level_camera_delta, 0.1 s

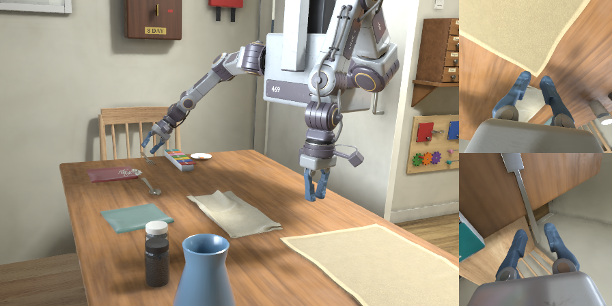R -308 430 1728, -59 77 -25, -70 -64 -30, 28. L 203 328 938, 0 100 0, -78 0 -63, 16. Base. Camera 463, 1 25 97, 100 -3 0

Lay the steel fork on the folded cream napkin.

R498504499500500500500 L500500500 B500500500
